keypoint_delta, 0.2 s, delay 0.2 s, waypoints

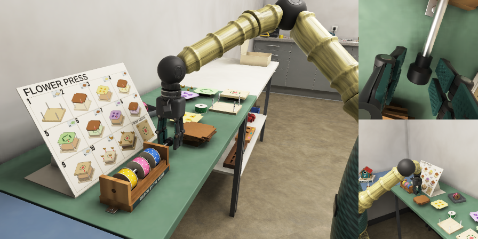R -21 400 838, -1 100 -3, -91 1 41, 43. Camera 447, 1 36 93, 100 -2 0

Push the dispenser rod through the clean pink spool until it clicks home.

R505501511500500500500501500
